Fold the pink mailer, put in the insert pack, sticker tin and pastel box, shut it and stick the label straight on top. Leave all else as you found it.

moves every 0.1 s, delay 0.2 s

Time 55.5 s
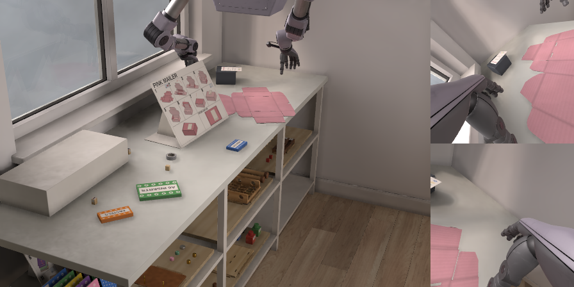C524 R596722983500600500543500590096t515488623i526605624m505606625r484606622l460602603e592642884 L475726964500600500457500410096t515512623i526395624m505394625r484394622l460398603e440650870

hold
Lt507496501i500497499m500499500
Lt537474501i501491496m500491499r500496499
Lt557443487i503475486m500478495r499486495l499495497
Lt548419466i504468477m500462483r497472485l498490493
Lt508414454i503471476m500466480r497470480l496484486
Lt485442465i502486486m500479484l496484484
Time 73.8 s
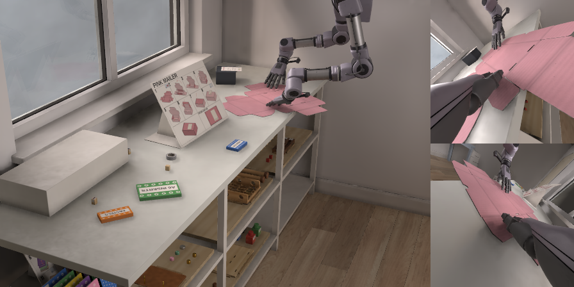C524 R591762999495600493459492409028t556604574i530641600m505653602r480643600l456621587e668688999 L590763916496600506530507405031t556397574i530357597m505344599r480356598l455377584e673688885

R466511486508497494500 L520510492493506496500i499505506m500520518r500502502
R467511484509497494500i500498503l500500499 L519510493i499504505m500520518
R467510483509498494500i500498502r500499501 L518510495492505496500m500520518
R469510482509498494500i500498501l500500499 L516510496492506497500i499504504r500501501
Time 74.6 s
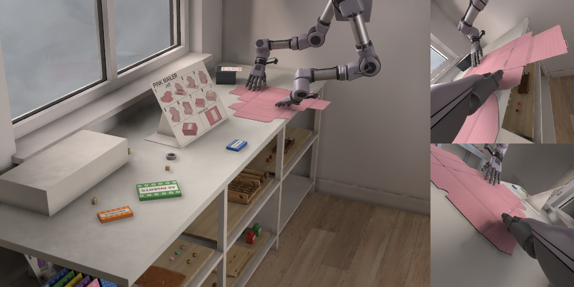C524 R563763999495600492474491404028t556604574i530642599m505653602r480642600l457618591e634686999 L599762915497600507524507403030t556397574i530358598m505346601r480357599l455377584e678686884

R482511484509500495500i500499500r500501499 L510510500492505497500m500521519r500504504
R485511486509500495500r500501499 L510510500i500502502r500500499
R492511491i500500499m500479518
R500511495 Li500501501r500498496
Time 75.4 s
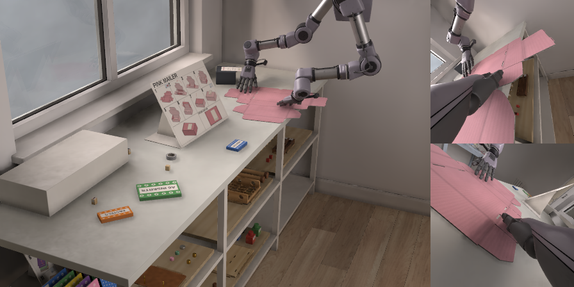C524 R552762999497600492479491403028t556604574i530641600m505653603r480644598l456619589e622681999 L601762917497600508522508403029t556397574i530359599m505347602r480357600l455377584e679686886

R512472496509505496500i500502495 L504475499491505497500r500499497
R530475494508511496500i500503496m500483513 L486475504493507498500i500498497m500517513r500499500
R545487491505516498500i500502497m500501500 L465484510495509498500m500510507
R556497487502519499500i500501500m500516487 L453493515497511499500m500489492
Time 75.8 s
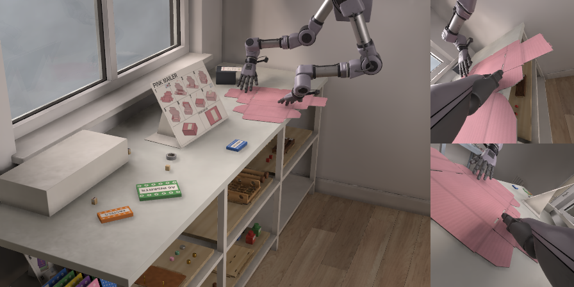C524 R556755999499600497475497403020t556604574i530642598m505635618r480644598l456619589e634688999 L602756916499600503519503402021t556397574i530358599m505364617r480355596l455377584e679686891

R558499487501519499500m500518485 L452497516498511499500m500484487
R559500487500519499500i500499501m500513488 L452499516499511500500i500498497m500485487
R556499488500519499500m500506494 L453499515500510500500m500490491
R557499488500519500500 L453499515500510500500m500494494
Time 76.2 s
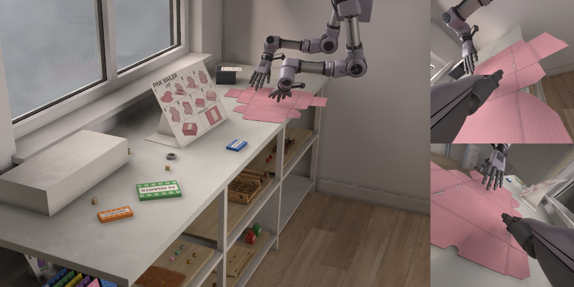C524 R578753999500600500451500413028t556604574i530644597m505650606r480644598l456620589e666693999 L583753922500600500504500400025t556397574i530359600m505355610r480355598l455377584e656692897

R559500487500520500500 L452499516500510500500
R558500487500519500500 L453499515500510500500
R557500487500519499500 L453499515500510501500m500501500
R556500488500518500500 L453499515500510501500m500501500
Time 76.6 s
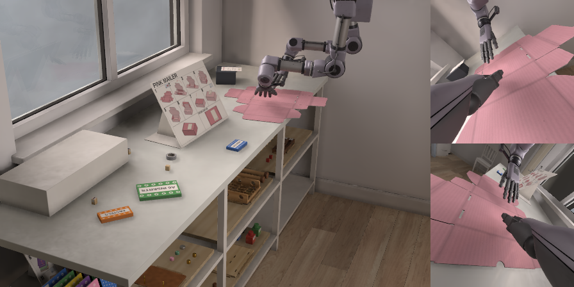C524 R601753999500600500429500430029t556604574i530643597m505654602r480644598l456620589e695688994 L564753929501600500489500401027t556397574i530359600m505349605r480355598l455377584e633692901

R556501488500518500500 L454500515500510501500m500496495
R549505490500516500500 L465508512500507500500
R541512490500514500500 L477515508500505500500
R525518494500508500500 L490521503
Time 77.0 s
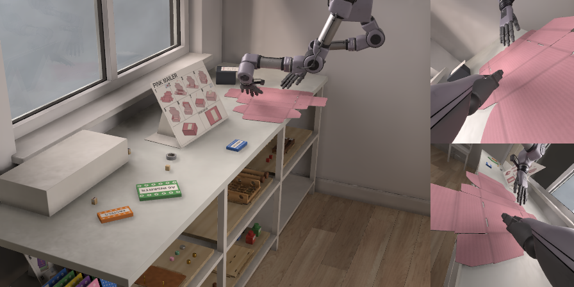C524 R624753996500600500413500451029t556604574i530643597m505654602r480644598l456620589e716675983 L545753935500600500475500403027t556397574i530359600m505351608r480355598l455377584e610685904

R511523498 L497521501
R501525500 L499521500500500501500m500501500
R499523501 L501520499m500499498
R498516504500499499500m500496504 L505517493498498501500
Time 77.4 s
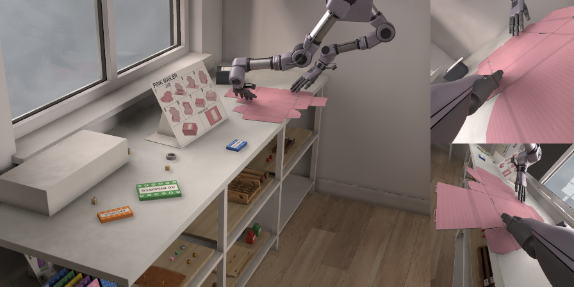C524 R632761994499600500409499460031t556604574i530643597m505656599r480644598l456620589e719672982 L540761936501600501472501404030t556397574i530359600m505346601r480355598l455377584e602681904

R496511508501497497500m500495506 L509513487496496500500m500501502
R492508512502495495500i500497504m500493508 L513510480495495500500i500503503m500503503
R490507514502495494500m500492510r500496505 L515509474494495501500i500501501m500503503
R489507513501495493500i499495506m500491511 L517508471494494501500i500504503m500504504r500503504
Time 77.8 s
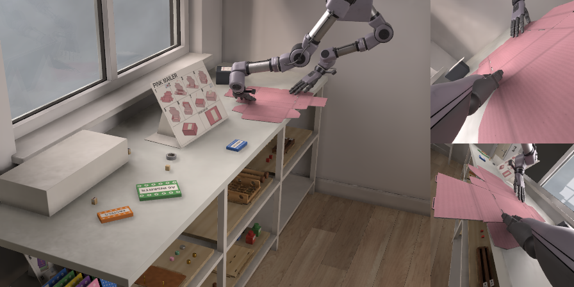C524 R630764996494600499410494457034t556604574i531646593m505659594r480648594l456620589e718674988 L541763934501600505475505403033t556397574i530355595m505342596r480353595l455377584e604683901

R487506515502495493500i499494507m500490512r501495506 L519508470494494500500i499504503m500504505
R484506515502494494500i499494507m500489513r501494507 L521508469494494500500i499504503m500505505
R482507514502493494500i499494507m500489513r501494507 L523508468494493500500i499505503r500503503
R480508514502493493500i499494507m500489513r501494507 L526508468494492500500i499504503
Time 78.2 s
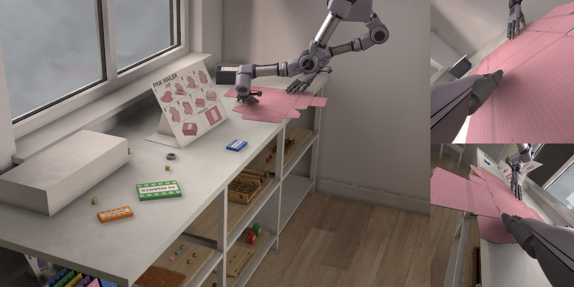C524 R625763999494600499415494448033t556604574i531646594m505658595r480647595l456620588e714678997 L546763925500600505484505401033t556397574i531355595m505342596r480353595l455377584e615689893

R477507513503492493500i499493507m500488513 L527507468494491500500i500503501m500506506r500504504
R475508512503491493500i499493507m500488514 L530507468495491500500i500503503m500508508r501506507
R473508511503490493500i499494507m500489512r501495506 L533507470495490499500i500504504m500509510r501506507
R469509511504489492500i499494507m500489512 L536506472495489499500m500510512
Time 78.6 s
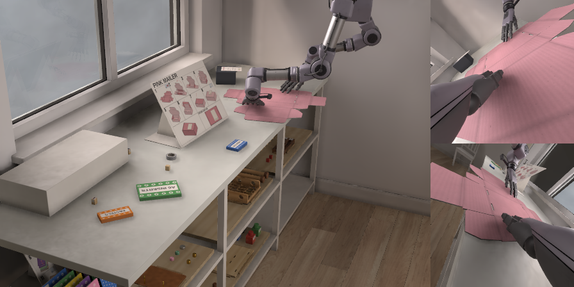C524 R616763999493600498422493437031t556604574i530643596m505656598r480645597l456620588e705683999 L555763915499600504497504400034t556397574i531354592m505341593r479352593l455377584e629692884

R468509510504489492500m500487513 L537506475495489499500i499504505r501506507
R466509508504489493500r500496504 L540507477495489499500i499504505m500510512r501506507
R464509506505488493500 L542507480495489498500i499504506m500511513r501506507
R464509503506488493500m500488513 L542507483495489498500r501507508
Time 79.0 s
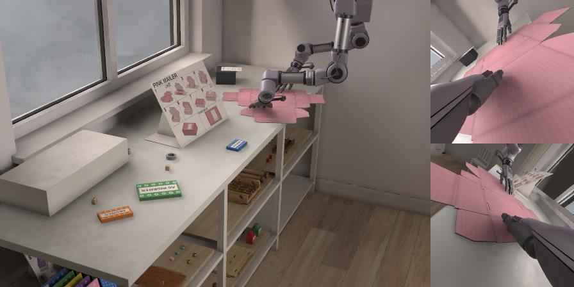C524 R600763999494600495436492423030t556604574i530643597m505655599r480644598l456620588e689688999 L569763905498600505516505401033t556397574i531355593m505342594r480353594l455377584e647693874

R463509500506489493500m500488513 L541507485495489498500m500512514
R463509496506490493500i499495505 L540507487494490498500i499505506m500512514r501507508
R465509494507490493500m500486514r500497502 L539508490494491497500m500512514r501507508
R466509492507490494500 L539508494495491497500i499505506m500512514r501508509
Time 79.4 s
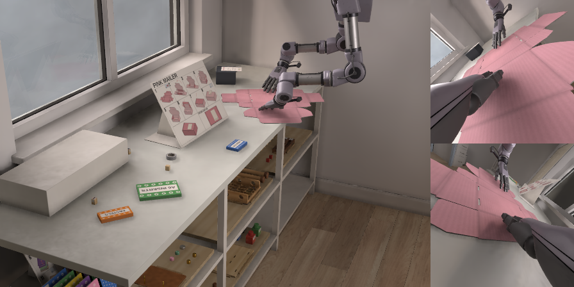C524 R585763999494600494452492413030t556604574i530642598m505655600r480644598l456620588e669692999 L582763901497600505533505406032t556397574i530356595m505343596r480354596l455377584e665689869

R467509490507491494500m500485515 L539508496495491496500i500503504m500512514
R470510488508492494500r500499502 L537508498494492496500i499504505m500512514
R471509488508493494500 L535509500494493496500i499505506m500514515
R474510487508494495500m500485515 L533509502494494496500m500516517
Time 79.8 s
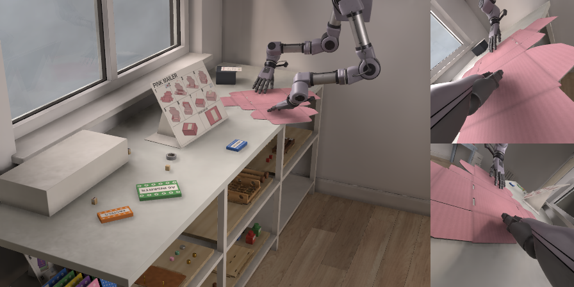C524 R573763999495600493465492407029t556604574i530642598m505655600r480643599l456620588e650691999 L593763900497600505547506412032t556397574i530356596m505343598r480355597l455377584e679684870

R476510486508494495500m500484515l500502497 L531509503494495495500m500517517
R478509485509494495500m500484516 L530509503495496495500m500517517
R480509485509495496500m500484516r500499502 L528509504495496494500m500517517
R484510486509497496500i499497504m500484516r500499501 L525509503494497494500m500518517
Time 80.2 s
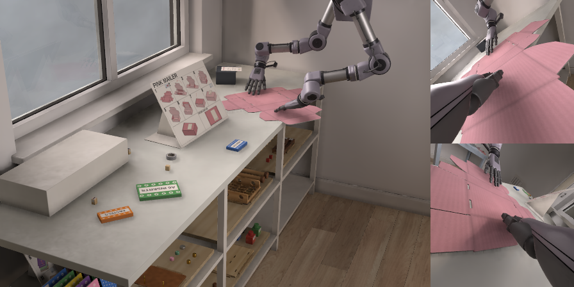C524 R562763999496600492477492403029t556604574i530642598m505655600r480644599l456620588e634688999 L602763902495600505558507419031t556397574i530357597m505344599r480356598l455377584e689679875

R488510488509497496500 L523509503494498494500
R494510491i500498503m500483516 L519510501m500518518
Lm500519518
Rr500501499
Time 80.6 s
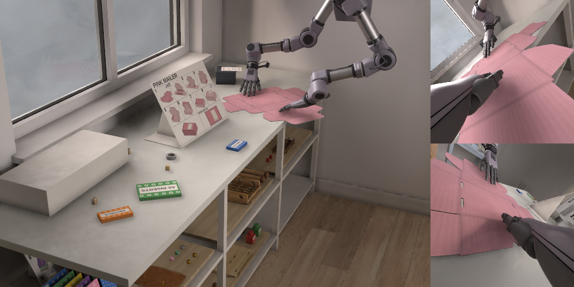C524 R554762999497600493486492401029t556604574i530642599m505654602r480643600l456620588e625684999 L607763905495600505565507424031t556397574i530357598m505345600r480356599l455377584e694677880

Rr500501498 Lm500520518r501505505
R504508497r500501498 L512506498i500503503
R505490497509504496500i500499501m500484514r500501497 L512490498m500520518
R509473498508506496500r500502497 L507474498494505494500r501504504
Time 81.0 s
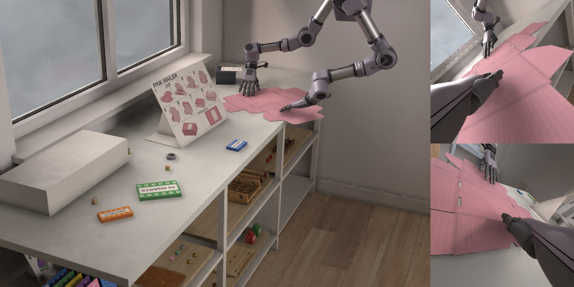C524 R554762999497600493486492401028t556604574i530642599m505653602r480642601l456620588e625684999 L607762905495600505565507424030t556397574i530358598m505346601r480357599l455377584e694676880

R518475501507511497500i500502498m500488510 L488475500495509496500i500499499r500499499
R526484505505516498500i500502497m500502499 L468483505497514497500i500497497m500509506r500495495
R532495505503519498500i500502497m500510492 L457493506498517498500m500489491
R533498505501519499500i500500499m500511491 L457497506499518499500i500498498m500485487r500497497
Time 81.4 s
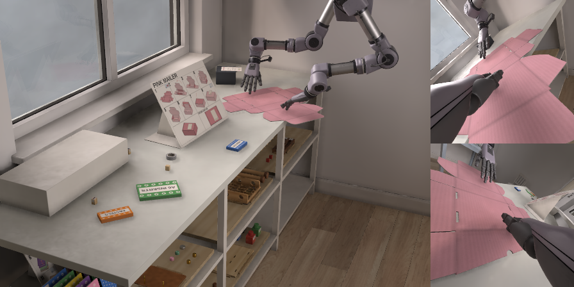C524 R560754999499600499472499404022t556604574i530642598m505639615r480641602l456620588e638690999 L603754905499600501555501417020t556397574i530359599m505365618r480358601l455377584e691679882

R533500505501520499500i500499500m500509491 L457499507500518500500m500485486
R532500504500519500500i500499500m500505494 L458499507500517500500m500492492
R533500504500519500500i500504495m500503496 L456499506500517500500
R533500505500519500500 L456499506500517499500
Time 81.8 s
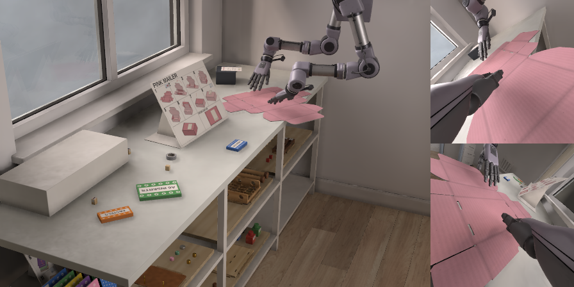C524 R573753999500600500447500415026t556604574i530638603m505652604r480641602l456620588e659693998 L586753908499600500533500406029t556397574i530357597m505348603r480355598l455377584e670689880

R532500505500519500500 L457499507500517500500
R532500504500519500500 L456499507500517500500
R532500505500519500500i500499500 L458499507500517500500
R532500504500519500500i500503496 L458499506500516500500
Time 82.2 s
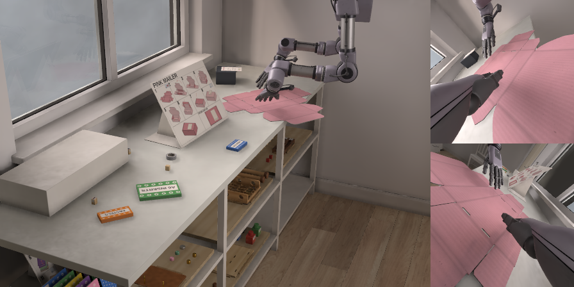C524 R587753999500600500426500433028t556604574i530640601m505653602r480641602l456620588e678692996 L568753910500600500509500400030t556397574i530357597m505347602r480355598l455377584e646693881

R532501504500519500500 L458502506500516500500
R531503504500518500500 L462505506500515500500
R525509504500514500500 L474511504500511500500
R520517503500511499500 L486517503
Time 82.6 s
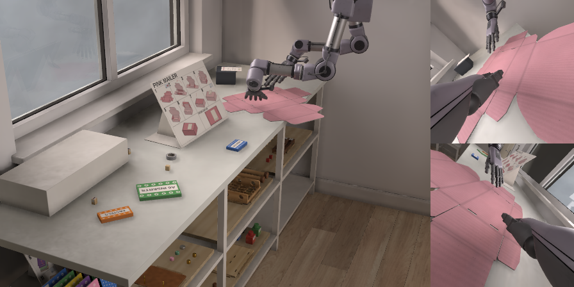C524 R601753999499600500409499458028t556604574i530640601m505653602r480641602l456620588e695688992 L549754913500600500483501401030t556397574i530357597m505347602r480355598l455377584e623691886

R511521501500506499500i500499500 L496520501499502500500
R505522500i500503496 L499519500
R499521500 L499519500500500501500
R500520501 L501518499
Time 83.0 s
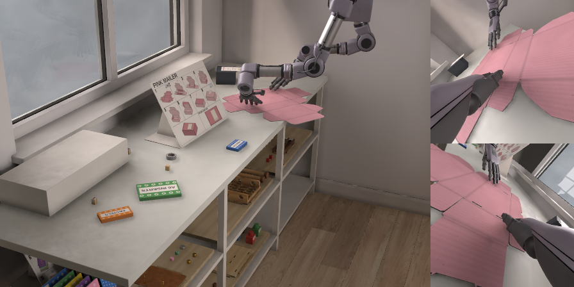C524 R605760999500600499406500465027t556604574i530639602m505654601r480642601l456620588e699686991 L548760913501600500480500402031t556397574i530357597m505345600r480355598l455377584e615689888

R499518502501498498500i500502497r500502498 L507515496499498500500r500501500
R496514504501496496500i500501499m500497504r500501498 L513511494497496500500i500502502m500504506r500503503
R492511506501494494500i500499500m500495507r500500499 L519509492495496500500i500503503
R491509506502493492500i500497503m500493508 L523508490494496500500i499504505m500506508r500502503
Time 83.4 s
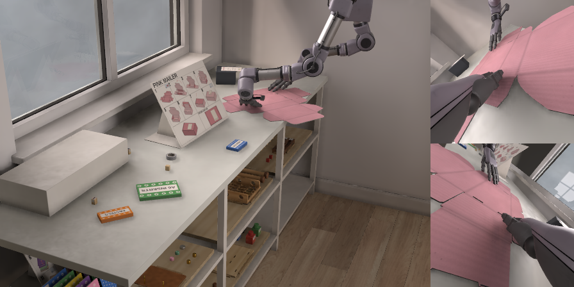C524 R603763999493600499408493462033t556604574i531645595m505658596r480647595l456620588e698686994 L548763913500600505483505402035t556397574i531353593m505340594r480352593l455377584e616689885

R489507506502493492500i500497503m500494507r500499501 L527507488494496500500i499504505m500509511r500503504
R487508506502492492500i499496503m500494508r500498501 L529507486494496500500m500510512r500504505
R486509506502491492500i499496503m500492511r500498500 L531507487494496499500i499505506m500509511r501505506
R484509505503491492500i500498500m500491511r500499500 L534508487494495499500i499505506m500513515r501505506
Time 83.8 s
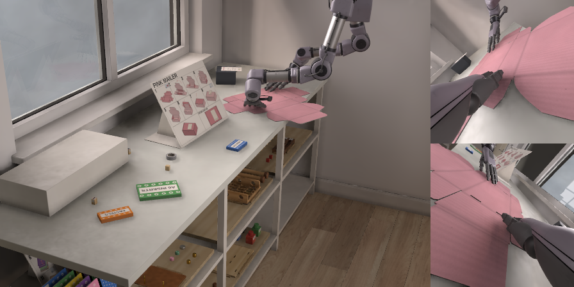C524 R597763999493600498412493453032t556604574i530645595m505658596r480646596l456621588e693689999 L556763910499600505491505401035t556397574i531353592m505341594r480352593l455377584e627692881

R482508504503491492500i500496502m500490512r500499499 L535508487494495499500i499505507m500514516r501505506
R480508503503489492500i500498499m500489512r500498499 L537508487494495499500i499505507m500515516r501505507
R477508502503488493500i500499499m500488513r500498500 L537509488494494499500i499507508m500516517r501506507
R476508500504487493500i500499500m500487514r500498502 L537509489494493499500i499507508m500516517r501506507
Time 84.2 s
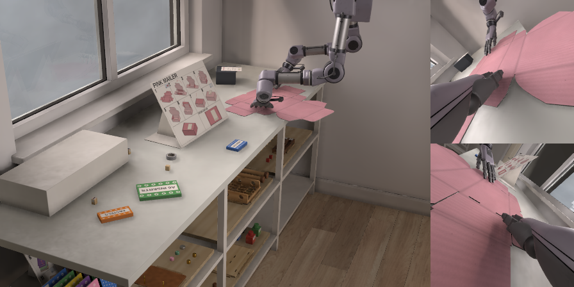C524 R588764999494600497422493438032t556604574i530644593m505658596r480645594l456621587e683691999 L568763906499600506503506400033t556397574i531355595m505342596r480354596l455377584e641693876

R475508497504487493500i500499501m500489513r500498503l500500499 L537509489493494498500i499507507m500516517r501506507
R474508496504487493500i500499502m500488513 L537510490493494498500i499506506m500514515r501505506
R474508495504487493500i500499503m500487514r500498503l500500499 L536510492493494498500i499506506m500515515r501504505
R475508493505487493500m500486515r500498504l499503496 L534510493493494498500m500516516
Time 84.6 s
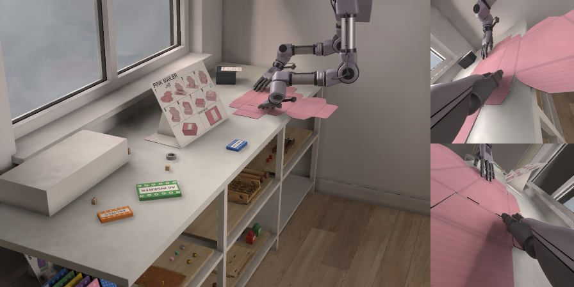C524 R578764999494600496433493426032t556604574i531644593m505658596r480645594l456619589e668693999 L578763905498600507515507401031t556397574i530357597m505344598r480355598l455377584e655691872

R477508492505489493500i500498503m500486515 L530510495492495497500r501505505
R479508492505490494500i500498503m500486516r500497504 L528510497492496497500m500517517
R481508492505491494500i500498504m500485516 L526510498492496497500r501504504
R483509492506492494500i500498504m500485516r501496505 L525510498493497497500m500518517r501504504
